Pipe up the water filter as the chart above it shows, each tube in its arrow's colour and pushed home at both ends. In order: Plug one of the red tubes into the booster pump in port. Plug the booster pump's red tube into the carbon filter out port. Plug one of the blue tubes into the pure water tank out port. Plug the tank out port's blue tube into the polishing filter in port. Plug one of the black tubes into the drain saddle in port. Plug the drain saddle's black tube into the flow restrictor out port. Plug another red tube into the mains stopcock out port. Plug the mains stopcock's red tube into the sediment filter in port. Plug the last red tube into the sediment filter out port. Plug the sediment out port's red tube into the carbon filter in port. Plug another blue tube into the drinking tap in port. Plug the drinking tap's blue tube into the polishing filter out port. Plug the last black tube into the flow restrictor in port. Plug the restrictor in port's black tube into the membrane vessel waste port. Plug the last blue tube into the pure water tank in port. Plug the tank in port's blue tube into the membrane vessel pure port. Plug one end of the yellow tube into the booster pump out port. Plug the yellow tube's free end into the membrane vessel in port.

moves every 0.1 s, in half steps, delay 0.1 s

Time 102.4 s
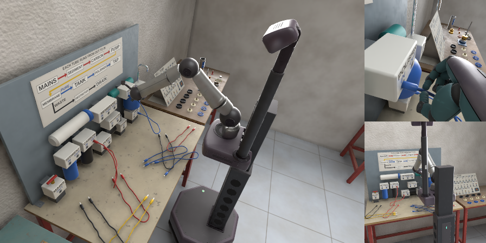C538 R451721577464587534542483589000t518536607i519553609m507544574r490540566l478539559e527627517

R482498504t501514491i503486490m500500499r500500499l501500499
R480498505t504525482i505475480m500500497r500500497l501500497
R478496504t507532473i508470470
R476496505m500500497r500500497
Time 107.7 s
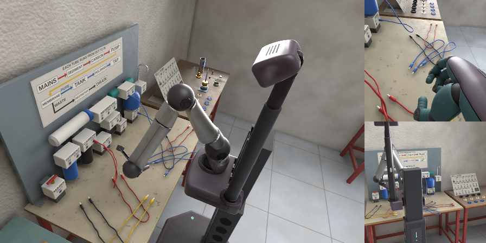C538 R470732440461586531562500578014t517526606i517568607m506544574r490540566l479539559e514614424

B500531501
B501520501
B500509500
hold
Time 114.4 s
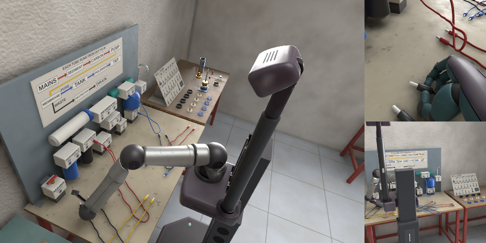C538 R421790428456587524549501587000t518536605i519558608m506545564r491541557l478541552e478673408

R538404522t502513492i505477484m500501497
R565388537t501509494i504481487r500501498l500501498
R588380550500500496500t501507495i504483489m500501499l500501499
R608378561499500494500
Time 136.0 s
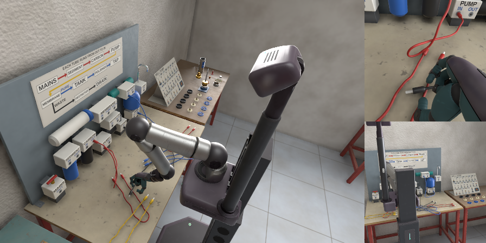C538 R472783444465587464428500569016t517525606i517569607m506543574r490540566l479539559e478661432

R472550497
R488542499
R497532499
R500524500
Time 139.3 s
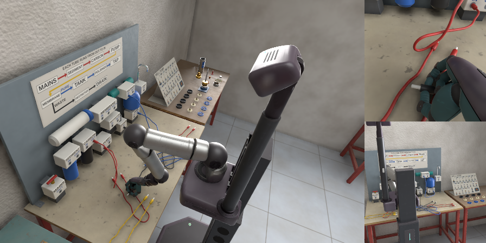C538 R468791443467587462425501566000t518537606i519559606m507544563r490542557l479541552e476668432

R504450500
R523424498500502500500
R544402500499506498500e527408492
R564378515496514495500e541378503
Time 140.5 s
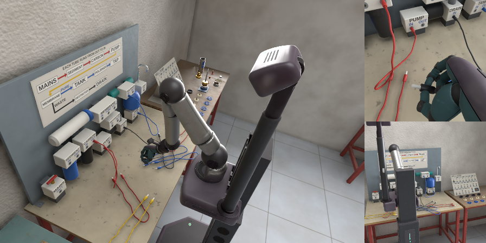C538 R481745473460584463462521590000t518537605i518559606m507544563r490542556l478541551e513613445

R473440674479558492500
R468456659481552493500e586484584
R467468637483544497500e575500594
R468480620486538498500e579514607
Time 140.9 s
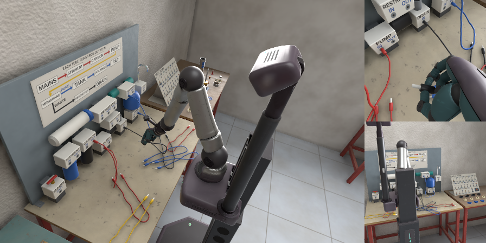C538 R475738497453582466489533594000t518537605i518559606m507544563r490542556l478541551e528608458

R459488619487538499500e590532633
R446494634485544500500e588558651
R428504648482548504500
R414518650480548505500
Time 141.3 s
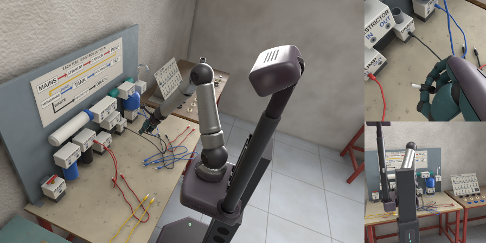C538 R468737516447580471509540591000t518537605i518559606m507544563r490542556l478541551e540615479

R401540641481544506500
R390562626483538506500e445628593
R394572600488530503500e432626572
R407572570493520503500
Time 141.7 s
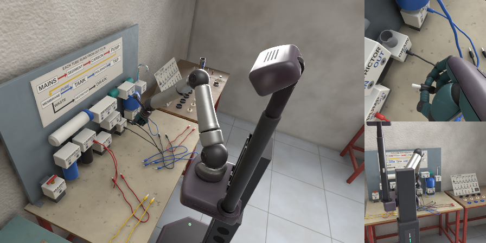C538 R451744537439576475527549583000t518537605i518559606m507544563r490542556l478541551e535633495

R433554541
R460534518
hold
hold
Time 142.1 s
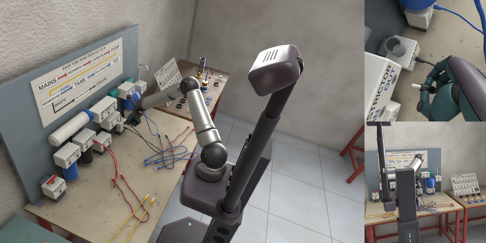C538 R443751543438575477530551581000t518537605i518559606m507544563r490542556l478541551e529643499

hold
hold
hold
R483500506492506477500
R467502508484510459500
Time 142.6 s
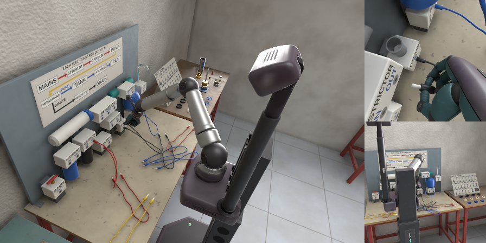C538 R443752543439576477531550581000t518537605i518559606m507544563r490542556l478541551e528644499

R456500509484510459500
R462500504488506473500
R475498503
R482496504
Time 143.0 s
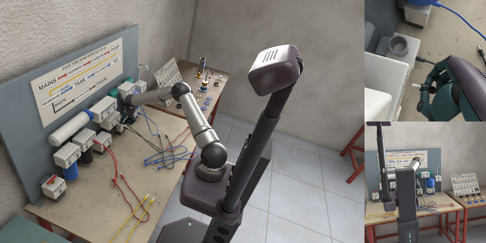C538 R437752544452583473543549575000t518537605i518559606m507544563r490542556l478541551e520652498

R485498505
R485498505
hold
hold
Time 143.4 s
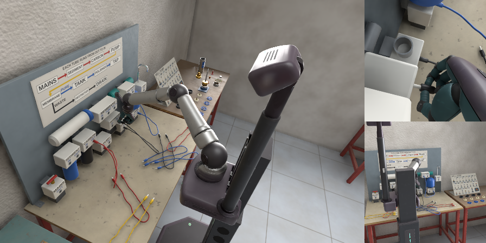C538 R435752545452584473544549575000t518537605i518559606m507544563r490542556l478541551e518654498

hold
hold
R497492499500502500500
R496488500
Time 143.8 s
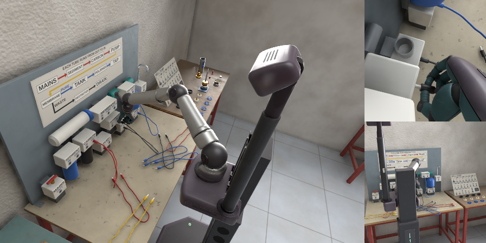C538 R434752545452584473544549575000t518537605i518559606m507544563r490542556l478541551e518654498

R493486499499502498500
R488488499
R487490499t505528476i508469475m500501500r500501499l500501499
R487492499
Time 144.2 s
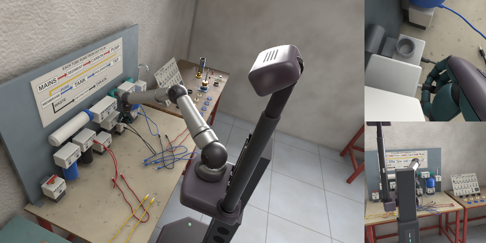C538 R433751545453584473545549574000t517539604i518560607m507544563r490542556l478541551e516655497

R487492499
R485492500
R487490499
R485490500
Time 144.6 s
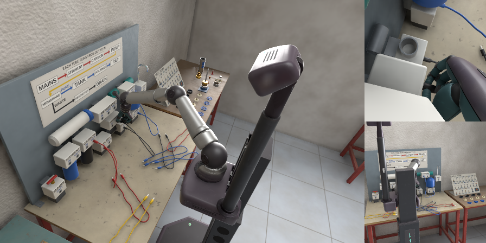C538 R432751545453584473545549574000t516540604i518561607m507545563r490543556l478542550e515656497

R485490500
hold
hold
hold
R494494501501500502500t507525480i508468475
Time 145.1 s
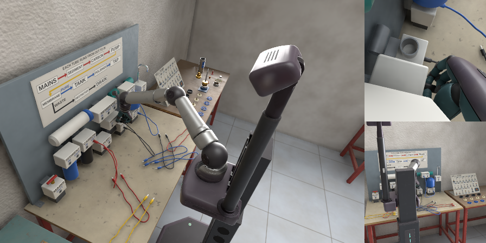C538 R431751545453584473546549574000t516541604i518562608m507545563r490543556l478542550e514656497

R500498500500500500500t505518488i506472482m500500502r500499502l500499501
R502498499t503504497i502487494m500498507r500499504l501499503
R505498498503500501500t502491503i500500499m500499507r500498508l501498508
R515498495508498512500t502490504i500503500m500499509r500499505l500498505
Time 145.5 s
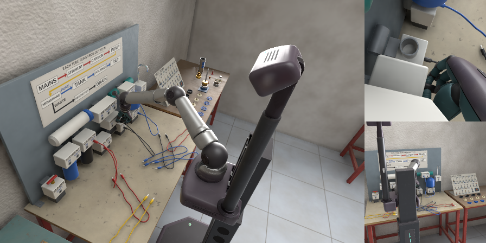C538 R432751546453584473546549574000t516538604i518561608m507544566r490542558l478541552e515656497

R529500491513496525500t502490504m500500507l500499503e548450509
R547500488512496523500t501495501i500502500m500499506r500500502l500500502e557444510
R555502486507498516500t500499499m499500505
R543500489i500499500m500500501
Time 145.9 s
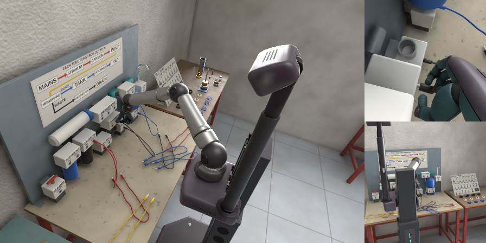C538 R435751545445581477540549577010t518529608i518564608m507543575r490541563l478539558e521649498

Rt499501499i500499500r500500502l500500501
hold
Rm500500499
hold
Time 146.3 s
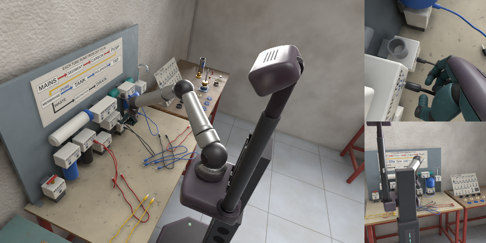C538 R439752544444579478539550577008t517530606i518564608m507543575r490541566l478539559e524647498

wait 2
Rt500505500i500495500
R502498499501498502500
Ri500495500
Ri501495500
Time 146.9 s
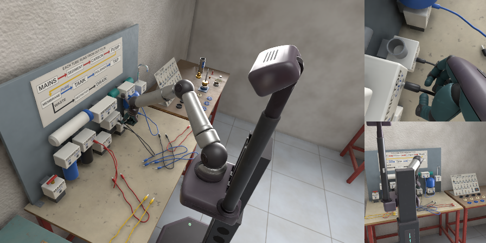C538 R439752544443579477539550578002t517534606i518560608m506543574r490541566l478539559e524647498

R501498497500498500500t500501500i501495500
R499498498t500501500i501494500
Rt500502500i500495499
R496496500501502502500t500503500i500495499
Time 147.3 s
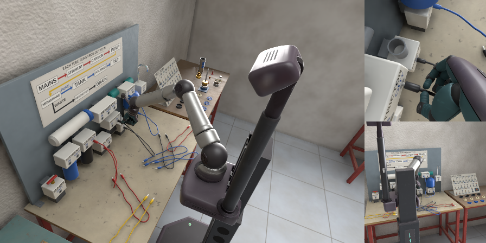C538 R439752544444579477538550578000t517536606i519554608m506543574r490541566l478539559e524647499

R491496500i501495499
R485494500t501504500i501495498
R480494500t500502500i500499499
R476494500t503513492i503487491m500500498r500500499l501500499
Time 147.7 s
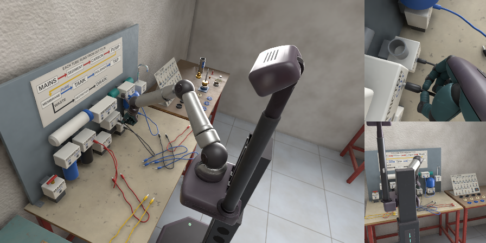C538 R439751544443579478539550578000t517537607i519553609m506543574r490541566l478539559e523647498

R473492499t505525481i506476479m500500497r500500497l501500498
R471492500t508532472i509470469m500500497
Rm500500497r500500497l501500497
R474490501501498502500m500500497r500500497
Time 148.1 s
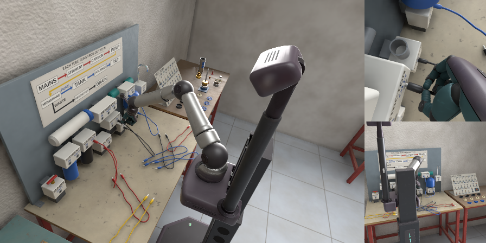C538 R438752544443579478539550577000t516540605i519555608m507543571r490541563l479540557e522648498

Rt508528475i509468471m500500497l500500498
R484492498m500500497r500500497l500500498
Rm500500497l500500498
Rm500500497r499500497l500501498
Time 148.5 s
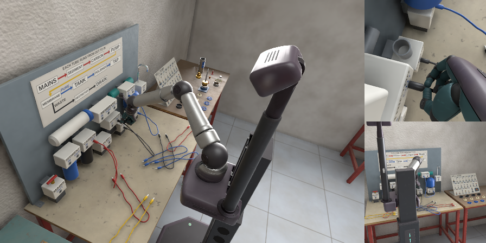C538 R436751545443579477539550577000t516543605i518558607m507543568r491540560l479540554e522649498

Rt507526476i508468474l500500498
R493494499t506518485i506474482m500500501r499500500l500500501
R502496499t503500497i501493495m500500505r500499503l500500503
R511490500t502484501i499509500m500499507r500500505l500499504
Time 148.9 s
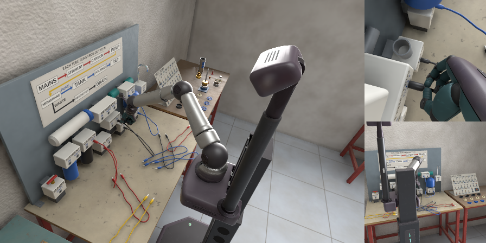C538 R436751545443579477539550577000t516542605i518558607m507543566r490540558l478540553e522648498

R521480497500500500500t501483501i498512500m500500505r500500504
R548472481t501482503i498514501m499501504r500500503l500500502
R580470458496500502500t500493502i499506501r500500502l501500502e557432490
R602476424492500506500t500499501i500501501r500500502e574416484
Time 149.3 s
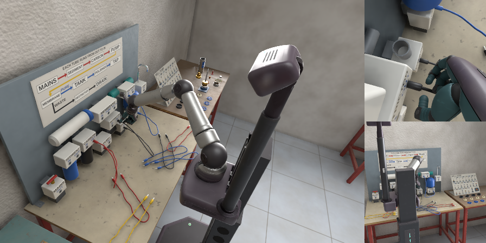C538 R439749543443579477539550577017t517524606i517569607m506543573r490540563l478539557e526643497

R609486392487500510500t500502500m500500501r500500502l501500502e579414480
R602502366483502512500i500499500
R590514348482502513500
R575526339485502511500r500501501
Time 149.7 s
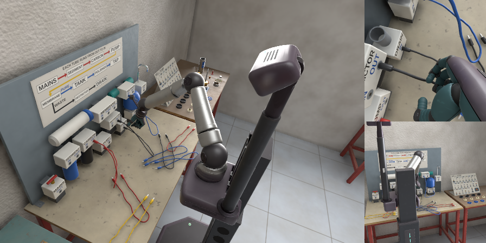C538 R455747528439575473537556574016t517525607i517569608m506544574r490540565l479539559e536630493

R562534336489502509500
R546536354495502504500
R534534375503502501500
R523530395506502499500
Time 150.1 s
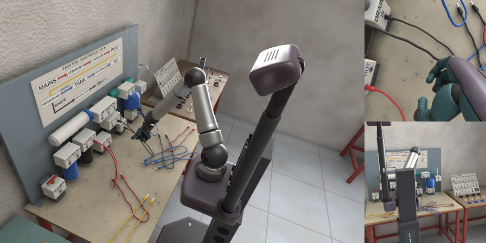C538 R464752505435570470535562571016t517525606i517569608m506544574r490540566l479539559e526621479

R517528407510502498500
R512526414515502495500e372512332
R508526420519502494500e380526321
R502528422523502492500e393540316
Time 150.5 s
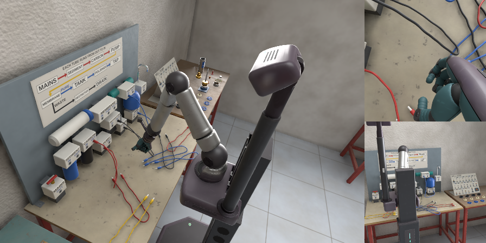C538 R466757490436573474536558573016t517525606i517569608m506544574r490540566l479539559e506622455

R501528423526500490500e408550311
R498534422530500489500e422568292
R493538420537500485500e438590265
R487542418541500484500e461614241
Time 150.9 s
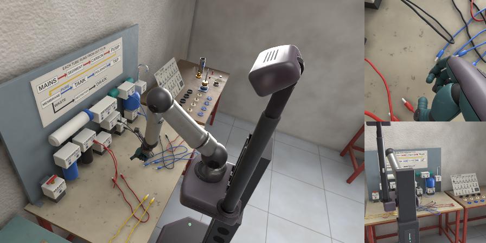C538 R467762479440579485540546580016t517525606i517569608m506544574r490540566l479539559e492630426

R478546418547500483500e491644221
R466556419553500481500
R452562423555500480500
R441560441547500483500
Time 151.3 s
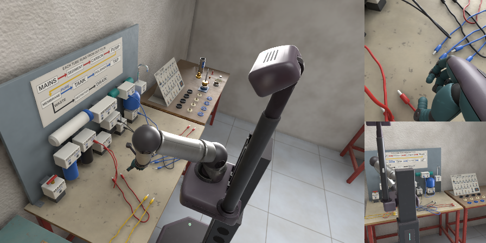C538 R464770468449586505543521588016t517525606i517569608m506544574r490540566l479539559e492655384

R440552463536500488500
R456536485
hold
hold
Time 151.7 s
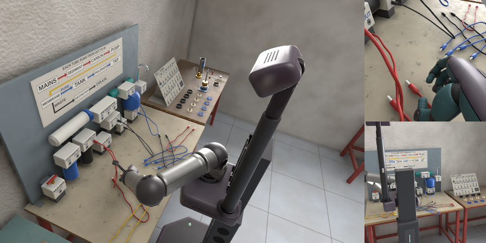C538 R455778463455587521544501590016t517525606i517569608m506544574r490540566l479539559e499675368

hold
hold
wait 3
R502500505
hold
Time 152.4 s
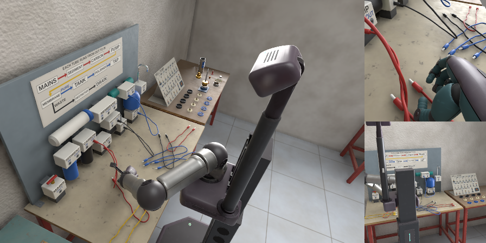C538 R455779463455587522544500590016t517525606i517569608m506544574r490540566l479539559e499676368

hold
hold
hold
R497500519500498500500
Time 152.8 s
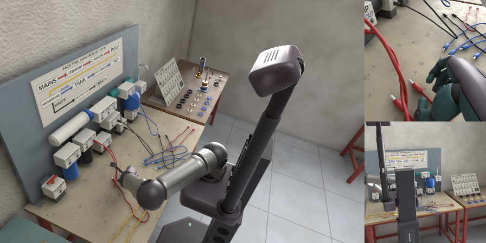C538 R455779463455587522544500590016t517525606i517569608m506544574r490540566l479539559e499676369

R491502535
R488512541
R490524535500496500500
R493546523
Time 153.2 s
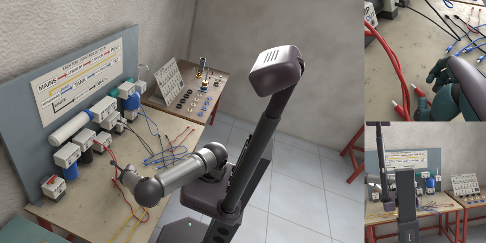C538 R453780468455587521543500590016t517525606i517569608m506544574r490540566l479539559e495678372

R497564512
R501564506
R502554504
R503538501
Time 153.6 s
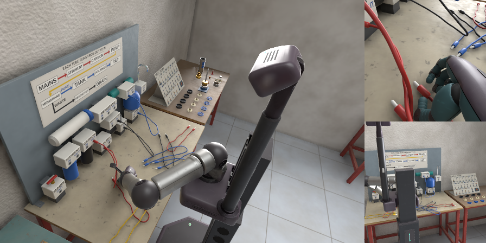C538 R452789470455587521542500591016t517525606i517569608m506544574r490540566l479539559e494686374

R503526501
R503516501
hold
hold
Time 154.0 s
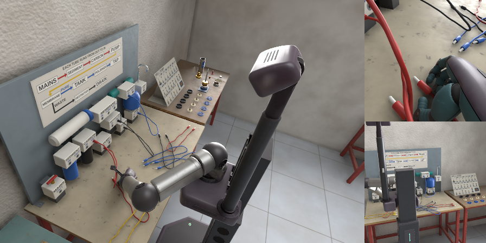C538 R452792470454587521542500591016t517525606i517569607m506544574r490540566l479539559e494689374

hold
Rt500505500i500495500
R503502501500498500500
hold
Ri501496501
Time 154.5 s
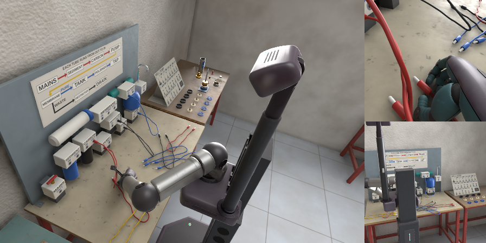C538 R453792470454587521541500591010t518529606i518565607m506544574r490540566l479539559e494689374

R502500499500498500500i500496501
Rt499502500i500496500
R500502500500498500500t499503500i500495500
R500502500500498500500t500503500i501495500
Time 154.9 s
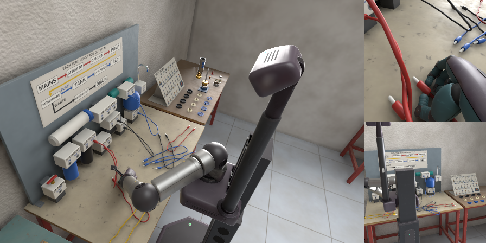C538 R452792470454587520541500591006t518531606i518562608m506544574r490540566l479539559e494689374

Rt500500501i500499500
R503502501500498500500t501511495i502489494m500500498r500500498l500500499
R503502501500498500500t503523486i505479485m500500497r500500497l500500497
R503500501500498500500t505531478i507473477m500500497
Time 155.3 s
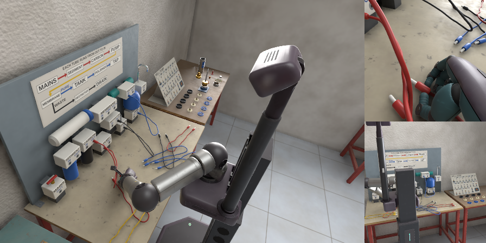C538 R452792470454587520540500592001t518535604i519558606m506543572r490540565l479539558e494689374

R503492501500502500500t505530478i507473477m500500497r500500497
R503482503500504500500t504528481i506474479m500500497r500500497l501501498
R503466503500506500500t503524485i506476483m500500497l501501498
R506448499t503520488i505478486m500500497r500500497l501501498
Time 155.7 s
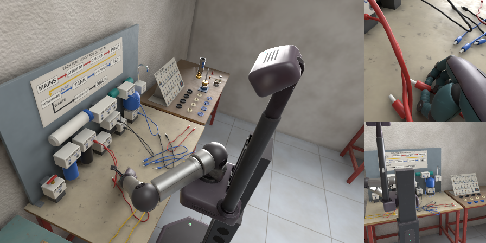C538 R453791470455587521541500591000t518538604i518559607m506544569r490540561l479540555e494688374

R517426490498502501500t502516491i504481489m500500497l500500498
R539412474496500502500t502512493i503485491m500500497r500501497l500500498
R573418448493498503500m500500497l500500498
R601436422487498506500
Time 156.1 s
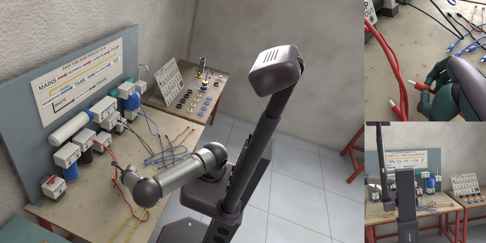C538 R457779467454587520542501591000t518537605i519559608m506544565r490541558l479540553e497675371

R596452391478496510500m500501498r500501498l500501498
R568460369471496513500
R527460350471496513500t502515492i503483489m500501499
R494460340474496511500t502518489i503480486r499501499e593408463
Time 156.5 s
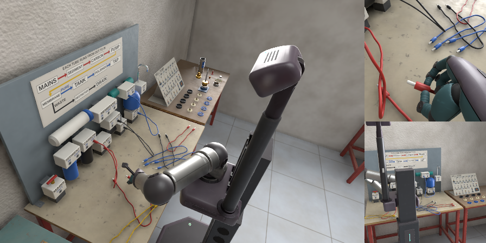C538 R468772448449586508539515591000t518537605i519559608m506545563r490542556l478541551e508659365

R474458334480498509500t502515492i503483489m500501499
R466456331482498508500t502513493i503485491r499501499
R462454328481498506500
R460456332481498506500
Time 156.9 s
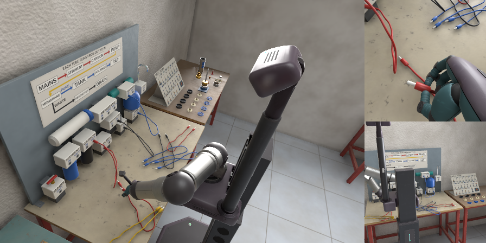C538 R463766423445583499537526589001t517536605i519559608m506546562r490543556l478541551e523649358

R446462346477496508500
R426472373472496510500
R395492433472496510500
R367512492475496509500
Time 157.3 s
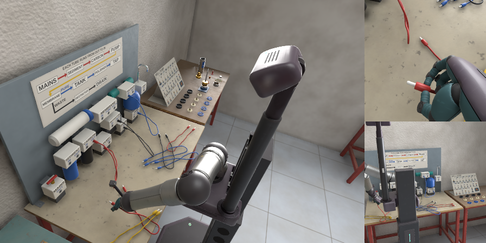C538 R453761401441580488534538586001t517536605i519559608m506546562r489543556l478541551e528644358

R347528540484496507500t503516491i503482488
R337536562487498506500t504520488i504479485
R337540571491498504500t505522485i505477482
R338540573491498504500t505525482i506475480
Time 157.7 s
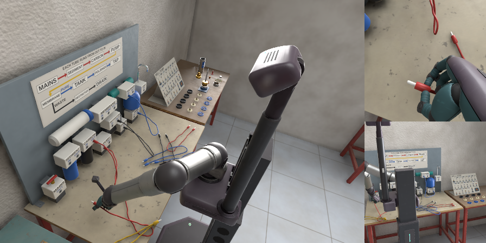C538 R429766407439577481532546583000t517537605i518558607m506546562r489543556l478541551e508649369

R340544574493498503500t505528479i507473477e379574601
R344546572t505529478i507472476
R368544562496500502500t505528478
R398538546
